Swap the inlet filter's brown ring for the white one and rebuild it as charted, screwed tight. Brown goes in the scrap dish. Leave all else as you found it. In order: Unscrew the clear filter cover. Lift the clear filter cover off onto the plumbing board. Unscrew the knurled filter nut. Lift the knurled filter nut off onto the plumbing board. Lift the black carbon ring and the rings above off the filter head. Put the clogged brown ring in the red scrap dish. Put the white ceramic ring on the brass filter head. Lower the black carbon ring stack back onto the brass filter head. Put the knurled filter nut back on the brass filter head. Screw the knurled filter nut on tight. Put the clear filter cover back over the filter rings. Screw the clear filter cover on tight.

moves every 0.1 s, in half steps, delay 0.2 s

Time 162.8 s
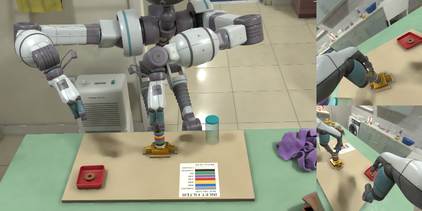C533 R408726591521597508537500407030t524524633i525593635m508554593e333690710 L478739587501600500503500600012t523458652i534427654m508425654e580686670

L501510497501582502500t504480492
L501510497501582502500t504479492
L501512497501582502500i498510496m500513494
L499510498503584501500t504481493i498508497m500512495e467582478
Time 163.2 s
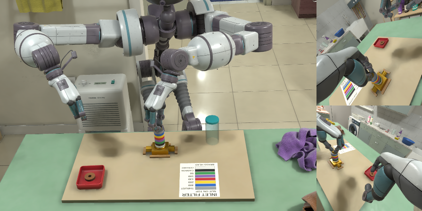C533 R408726591521597508537500407030t524524633i525593635m508554593e333690710 L478738587501600500561499579001t521451650i533432653m508426653e589696671

L499512498503586501500t502494497i499500499m501504497e444576471
L498512496503590501500t501511502i501488501m501493500e425562471
L499512498501582502500t500520503i501483502m501488501e422540475
L497512499501566502500t498522503i501483502m500487501
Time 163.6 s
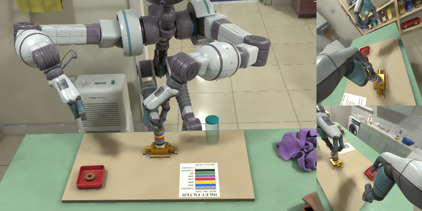C533 R408726591521597508537500407030t524524633i525593635m508554593e333690710 L478738587501600500595500532001t522450650i533431653m508426654e583710667

L501512497502524499500t497523504i500492501m500493501
L503512496502478499500t498515502m500498500
L504502500499440498500t500501500
L504498503499422498500t501496500e575482522
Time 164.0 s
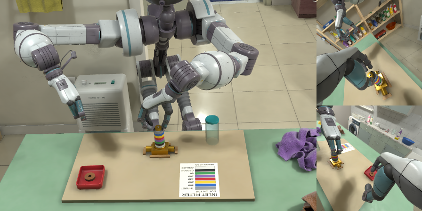C533 R407726591521597508537500407030t524524633i525593635m508554593e333690710 L477739587500600500599500490038t521471653i534413655m509413654e571715663

L499496503498414501500
L498500501498414501500t500497500
L498500501498416501500e540456519
L500500500498416501500e518470509
